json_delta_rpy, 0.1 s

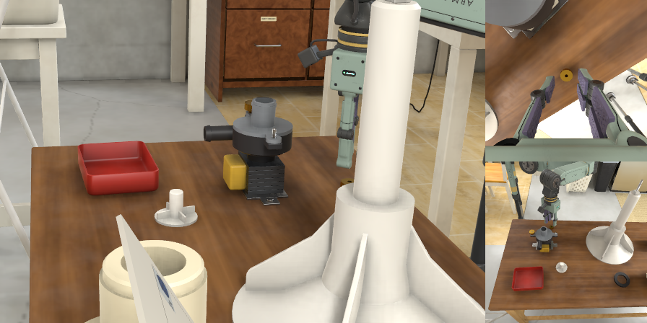R 588 57 723, 0 0 -100, -77 -63 0, 38. Camera 1212 950 1106, -42 -83 -35, -90 44 4

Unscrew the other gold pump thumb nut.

{"arm": {"position": {"x": 4.1, "y": -4.9, "z": 14.9}, "rotation": {"roll": 0.1, "pitch": 0.0, "yaw": -11.3}}}
